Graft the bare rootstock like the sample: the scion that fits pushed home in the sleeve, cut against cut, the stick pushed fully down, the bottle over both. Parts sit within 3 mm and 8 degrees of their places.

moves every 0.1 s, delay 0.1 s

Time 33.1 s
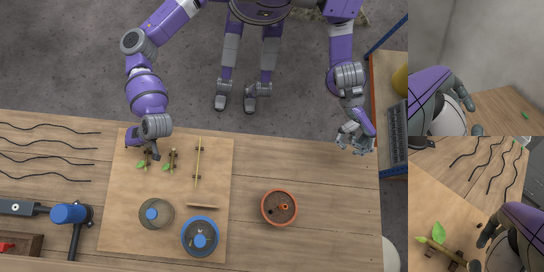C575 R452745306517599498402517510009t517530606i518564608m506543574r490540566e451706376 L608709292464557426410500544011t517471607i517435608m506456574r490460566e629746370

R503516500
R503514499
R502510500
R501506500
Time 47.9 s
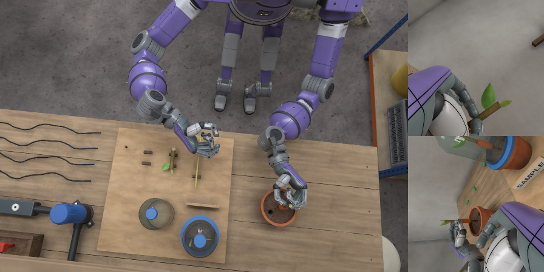C575 R514701300599486497506558419009t517529606i518564608m506543574r490540566e454727389 L561715252462493408408509537000t519465606i519446608m506455563r490457556e605739357

hold
L500498500
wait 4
L500498500
hold
hold
hold
Lt500498499i500502499
Lt501500500i500501500
Lt500501500i500499500
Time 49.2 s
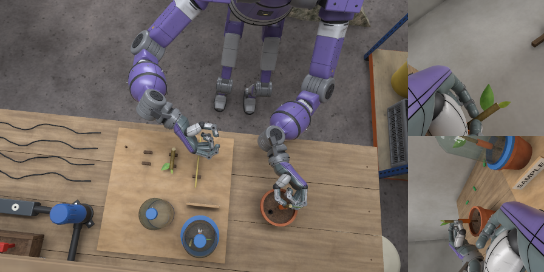C575 R514701300599486497506558419009t517529606i518564608m506543574r490540566e454727389 L561714252462493408408509537000t517465606i519446608m506455563r490457556e605739357

Lt500502500i500498500
Lt500503500i500497500
Lt500503500i500497500
Lt500505500i499492500m500501504r500502504
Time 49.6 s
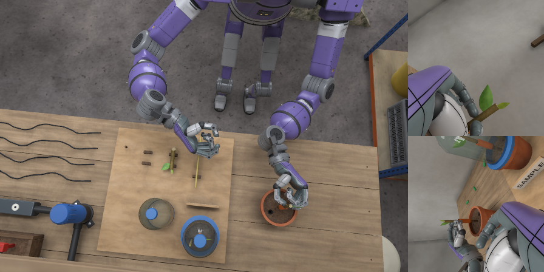C575 R514701300599486497506558419009t517529606i518564608m506543574r490540566e454727389 L561714252462493408408509537002t517467606i519444608m506455563r490457556e605739357

Lt500502500m500501507r500501505
Lm500502508r500501505
Lm500500506r500501505
R499501500501501501500t500501500 L501500502i499499500m500500504r500501505
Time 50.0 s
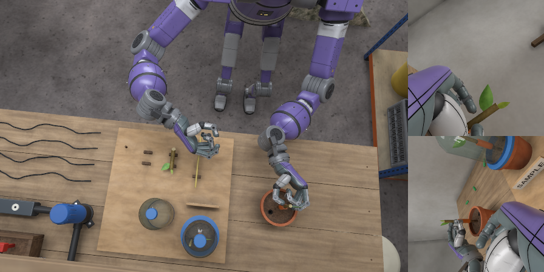C575 R514701300599486497506558419009t517529606i518564608m506543574r490540566e454727389 L561714252462493408408509537009t517471606i518437608m506457569r490458561e605739357

R497503500502502503500 L502500506m500499503r500501504
R495505500504504506500 L506500514
R493507499506506510500 L510499524e517511512
R492509499508508513500 L517497532502500499500e525513516
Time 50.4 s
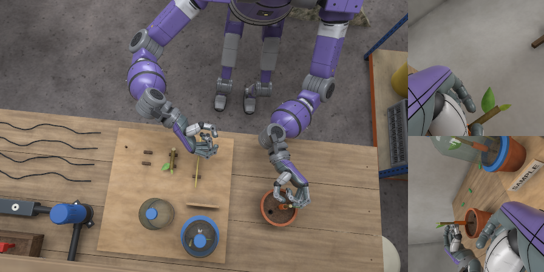C575 R513702299599490494501561421009t517530606i518564608m506543574r490540566e452725390 L562714255462493408408509538009t517470606i518436608m506456574r490460566e606741359

R491510499509509514500 L524494536506500498500e530512518
R490511500510509514500 L532492534511500497500e533508516
R490511499510508514500 L537493529515500496500e534502511
R491511498509508515500 L539493525517501495500e535496508
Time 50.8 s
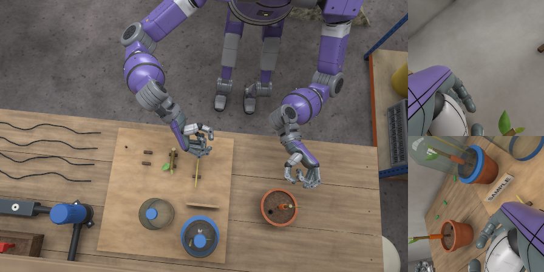C575 R509707299598511482479569430009t517530606i518564608m506543574r490540566e447718391 L572712269462502408408507538009t517470606i518436608m506456574r490460566e618745366

R491511498509509515500 L540493525518501494500e535492505
R491510499509509515500 L540493525519501494500e533489503
R492511499510509515500 L540494525519501494500e531487502
R492510498510509515500 L539493524519502494500e530484501
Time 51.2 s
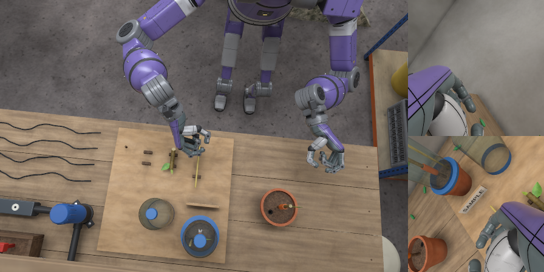C575 R504713298590534473457571444009t517530606i518564608m506543574r490540566e446712388 L589711280462528412409505541009t517470606i518436608m506456574r490460566e633743368

R492511498509509515500 L538494523519501494500e528483499
R492511498509509514500 L532495519515501495500
R492512498510509514500 L522496514511500497500
R492511497510508515500 L512498507506500498500t500501500
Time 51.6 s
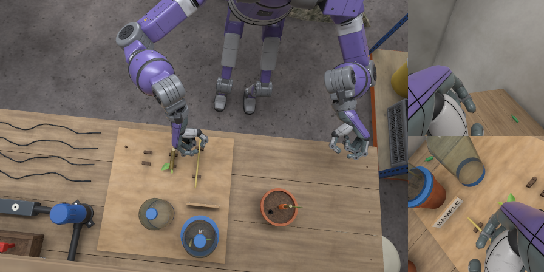C575 R500718297576556468436566461009t517530606i518564608m506543574r490540566e448708382 L604709290463552423410501544009t517470606i518436608m506456574r490460566e644736369

R492512497509508515500 L505499502503500499500
R493512497509509515500
R493512497509509514500
R493512497510509515500e513490482 L500500500
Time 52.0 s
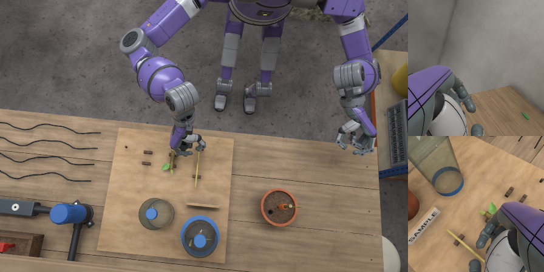C575 R496724296559575469419555479009t517530606i518564608m506543574r490540566e452705375 L608709292464558426410500544010t517471606i518436608m506456574r490460566e646735368

R493512497510509515500e511483483
R494514496510508514500e512481482
R497517494511507511500e515484482
R501523491513505508500e521487479
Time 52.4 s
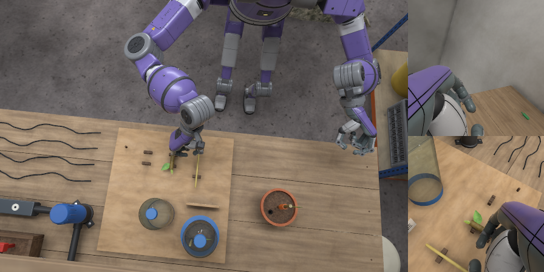C575 R492730295538589474408538497009t517530606i518564608m506543574r490540566e457699367 L608709292464558426410500544010t517471606i518436608m506456574r490460566e646735368

R505529487515502504500e526489478
R506528487514501501500e526494481
R506520490510501500500e522499486
R504513495506500500500e514502492
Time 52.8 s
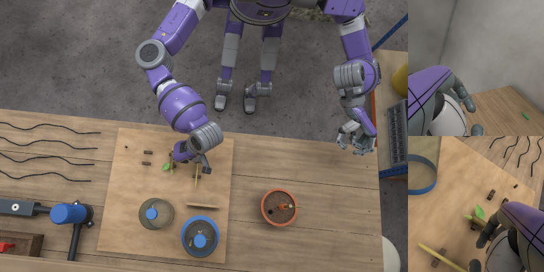C575 R493741290530595492405531508009t517530606i518564608m506543574r490540566e467695358 L608709292464558426410500544010t517471606i518436608m506456574r490460566e646735369

Re505500497
hold
hold
hold
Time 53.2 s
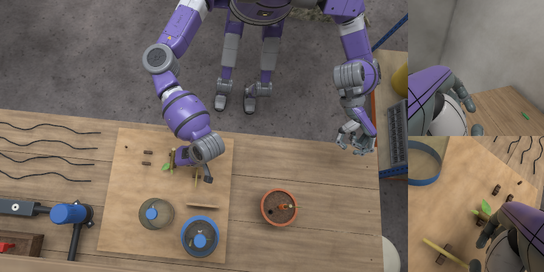C575 R494744289531595497405531510009t517530606i518564608m506543574r490540566e471695356 L608709292464557426410500544010t517471606i518436608m506456574r490460566e646735368

hold
hold
L500501500
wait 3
R501503499
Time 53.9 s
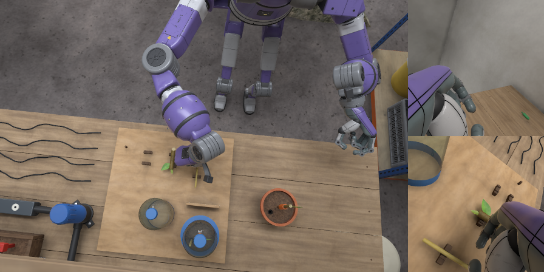C575 R494744289531595497405531510009t517530606i518564608m506543574r490540566e471695356 L608709292464557426410500544010t517471606i518436608m506456574r490460566e646735369

R502506499
R504511499
R505515499
R505516499
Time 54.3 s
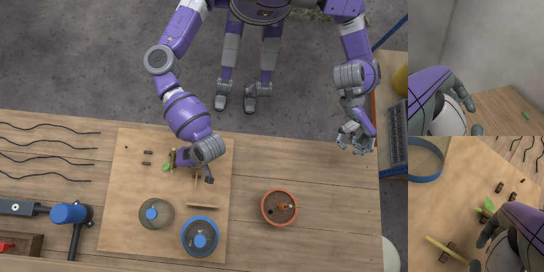C575 R495748289531595497405531510009t517530606i518564608m506543574r490540566e472696356 L608709292464557426410500544010t517471606i518436608m506456574r490460566e646735369

R504513499
R503509500
R502506500
hold
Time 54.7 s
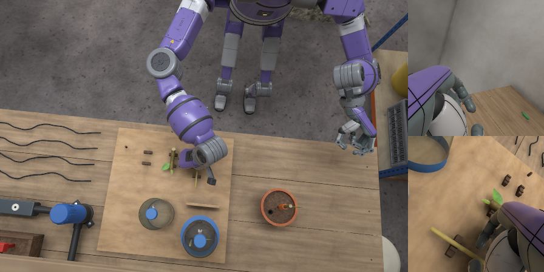C575 R497753289531595497405531510009t517530606i518564608m506543574r490540566e473699355 L608709292464557426410500544010t517471606i518436608m506456574r490460566e646735369

hold
Rt500502500i500497499
Rt500504500i500494499
Rt500504500
Rt500503500i501495500
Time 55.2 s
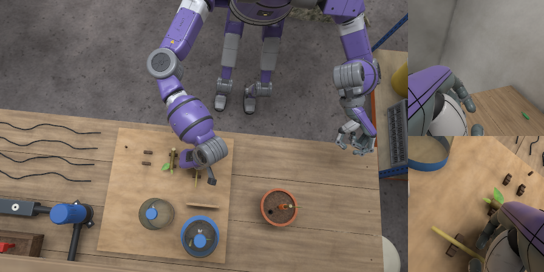C575 R497753289531595497405531510006t517532606i518562608m506543574r490540566e474699355 L608709292464557426410500544010t517471606i518436608m506456574r490460566e646735369

Rt500502500i500495500
Ri501495500
Rt500502500i500495500
Rt500503500i501495500
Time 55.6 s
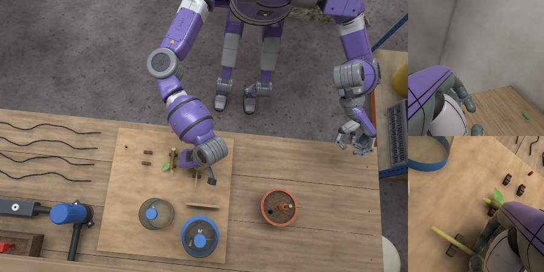C575 R497753289531595497405531510000t517535606i519556608m506543574r490540566e474699355 L608709292464557426410500544010t517471606i518436608m506456574r490460566e646735369

Rt500503500i500496500
Rt500499500i500499500
Rt500501498i500498498r500500499
Rt501503497i501496497m500500497r500500497
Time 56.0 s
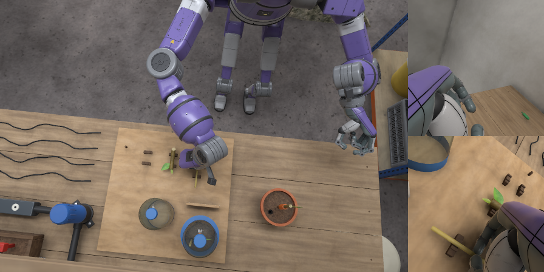C575 R497753289531595497405531510000t517536607i519554609m506543574r490540566e474699355 L608709292464557426410500544010t517471606i518436608m506456574r490460566e646735369

hold
Rt501504499i501496498m500500497r500500497
Rm500500497r500500497
Rm500500497
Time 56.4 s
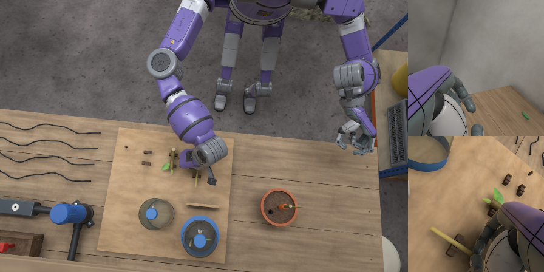C575 R497753289531595497405531510000t518537606i519553608m506543571r490540562e474699355 L608709292464557426410500544010t517471606i518436608m506456574r490460566e646735369

Rm500500497r500500497
R500500500m500500497r500501497
R500496500
R500491500500500499500m500500497r500501498
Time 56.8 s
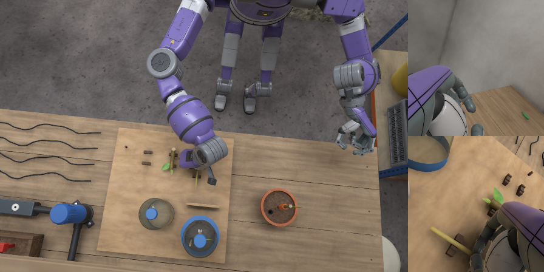C575 R497753289531595497405531510000t518537606i519553608m506543567r490541559e474699355 L608709292464557426410500544010t517471606i518436608m506456574r490460566e646735369

R500483501498499498500
R499476502496498498500t500504498i500495497m500501497r500501498
R499471504492496496500 L500500500
R499470506488494494500
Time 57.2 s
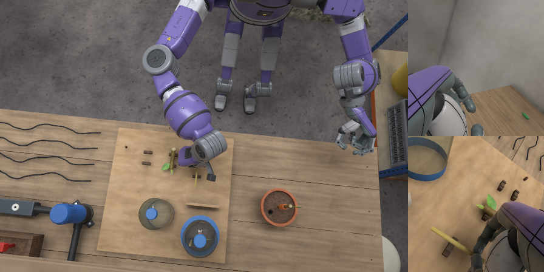C575 R497745289533594493406533506000t518537606i519553608m506544564r490542557e471697356 L608709292464557426410500544010t517471606i518436608m506456574r490460566e646735369

R499470508486493493500e469492521
R499470508485492492500
R499469507484491492500
R499470508485491492500
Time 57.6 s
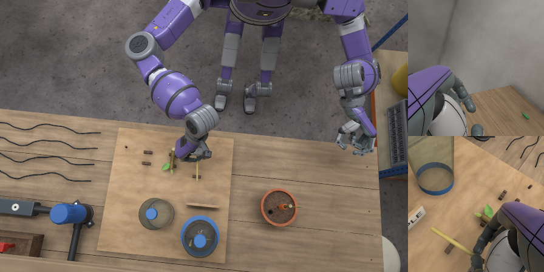C575 R497731292544587478410542488000t518537606i519553608m506544563r490542556e459694365 L608709292464557426410500544010t517471606i518436608m506456574r490460566e646735369

R499470508485492491500
R499470507484492491500
R499471507485492492500
R499470507485492492500
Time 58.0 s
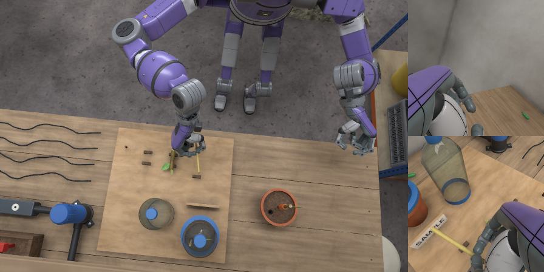C575 R497718294557575465418547467000t518537606i519553608m506544563r490542556e449693375 L608709292464557426410500544010t517471606i518436608m506456574r490460566e646735369

R499471507484492492500e483496526
R499472506484492492500e483495528
R499470506484492492500
R500472505485491492500
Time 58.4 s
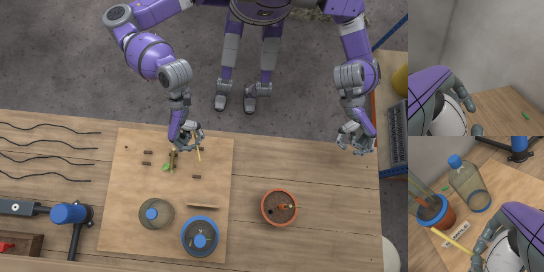C575 R498705297569558457428545447000t518537606i519553608m506544563r490542556e441692387 L608709292464557426410500544010t517471606i518436608m506456574r490460566e646735369

R505478499485491492500
R513484490485492491500
R523493478485493492500
R532500468485493492500
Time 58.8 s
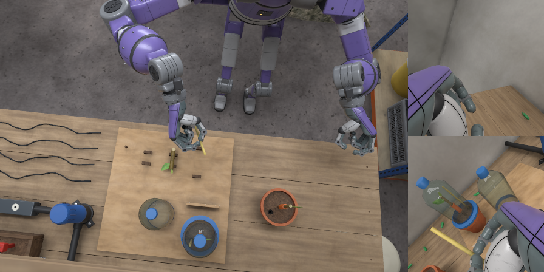C575 R502695295580540455441539430000t518537606i519553608m506544563r490542556e438693393 L608709292464557426410500544010t517471606i518436608m506456574r490460566e646735369

R538505462485492492500
R539507461485492492500
R538507461485493492500e527523469
R539507460485493492500e531521468
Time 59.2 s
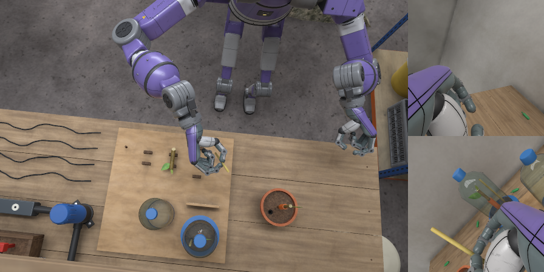C575 R518696279589521459454528416000t518537606i519553608m506544563r490542556e446702382 L608709292464558426410500544010t517471606i518436608m506456574r490460566e646735369

R538506460485494493500e535518468
R538507462485494493500e536512469
R530506470489495494500e530505475
R521504479493497496500e521499482
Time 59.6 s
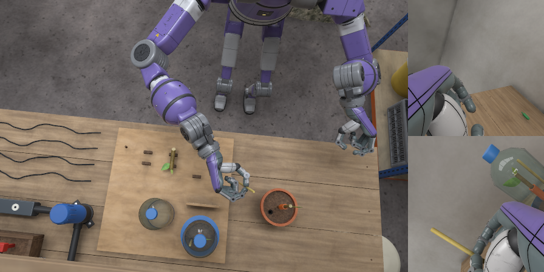C575 R534698263594503466465513407000t518537606i519553608m506544563r490542556e460708368 L608709292464558426410500544010t517471606i518436608m506456574r490460566e646735369

R517503485495498497500e516492485
R519503486495498497500e513480484
R518503484495498498500e514469482
R523505482496498499500e523475479
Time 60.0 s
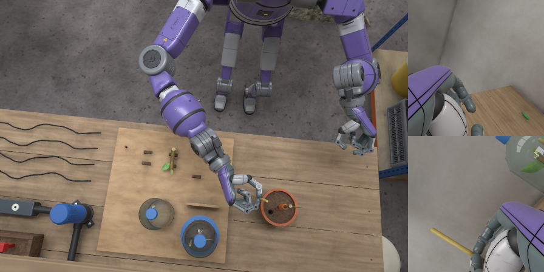C575 R542699257595496469470507405000t518537606i519553608m506544563r490542556e467704361 L608709292464558426410500544010t517471606i518436608m506456574r490460566e646735369

R529506482496499498500e532487480
R531509485
R524510488499500499500
R514511493
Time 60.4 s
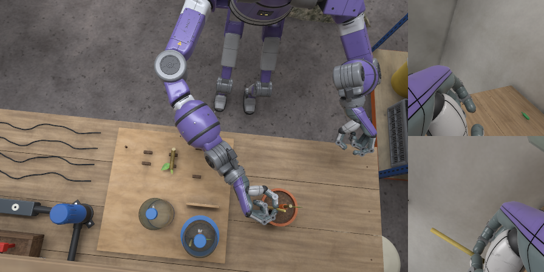C575 R553702250596493472472503404000t518537606i519553608m506544563r490542556e478697353 L608709292464557426410500544010t517471606i518436608m506456574r490460566e646735369

R505507497
hold
R500501500
hold
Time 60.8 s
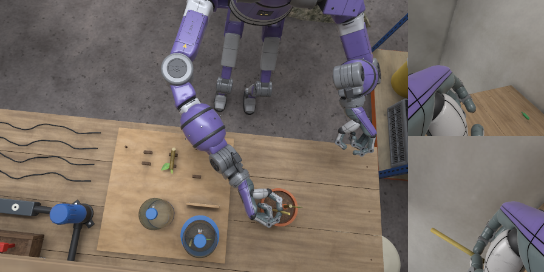C575 R555704249596492472472503404000t518537606i519553608m506544563r490542556e483698351 L608709292464557426410500544010t517471606i518436608m506456574r490460566e646735369

hold
R501503500498500500500
R501507500496500500500
R502512500495500499500
R501515500495500499500
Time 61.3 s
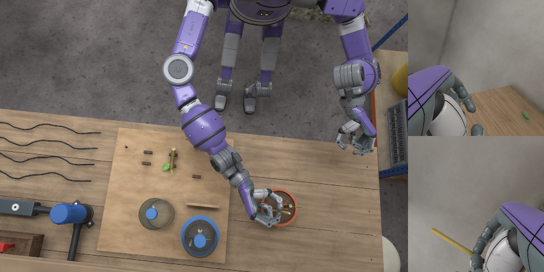C575 R556706249596492472472500404000t518537606i519553608m506544563r490542556e484699351 L608709292464557426410500544010t517471606i518436608m506456574r490460566e646735369

R500517499496500499500
R501517500
R501517500
R500518500
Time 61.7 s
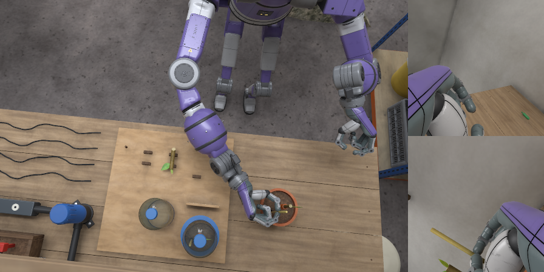C575 R556712249595489472472495404000t518537606i519553608m506544563r490542556e488703350 L608709292464558426410500544010t517471606i518436608m506456574r490460566e646735369

R499516500
R499514500
R500511500
R501507500
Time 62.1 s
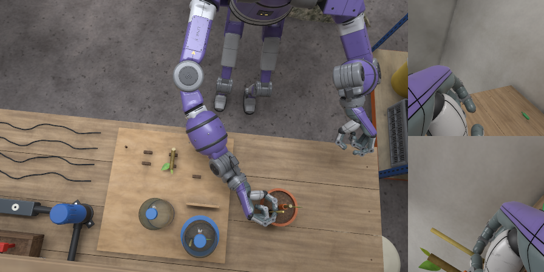C575 R556719249595489472472495404000t518537606i519553608m506544563r490542556e490707351 L608709292464557426410500544010t517471606i518436608m506456574r490460566e646735369

R500502500
R500500500t499503499i501494496m500501500r500501500
R500499499
R500498499
